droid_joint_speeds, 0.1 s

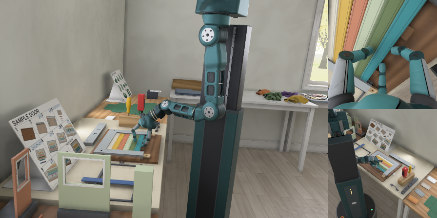R joints 95 -13 103 39 -47 130, 126 -334 834, 13 -24 -96, -48 84 -27, 48, tips 0 -33 152, 28 16 152, -28 16 152. Torso joints 778. Base. Camera 1301 502 1379, -83 -50 -24, -53 85 7

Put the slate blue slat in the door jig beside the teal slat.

[-0.18, 0.04, 0.20, -0.35, -0.29, 0.35, 0.68, 0.000, 0.000, 0.000, 0.000, 0.000, 0.000, 0.000, 0.000, 0.000, 0.000, 0.000, 0.000, 0.00]
